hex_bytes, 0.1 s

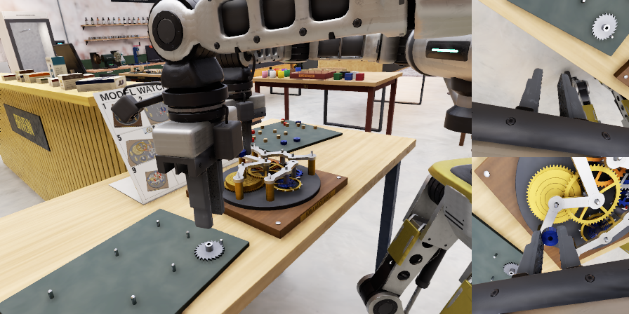R -5 233 651, 0 100 0, 90 0 43, 20. L -47 196 334, 0 100 0, 39 0 92, 22. Base. Camera 363, -3 36 93, 100 7 0

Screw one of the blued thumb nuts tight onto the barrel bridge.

7BB7B88157FC80F723FF5800800800800800800CC5800800800
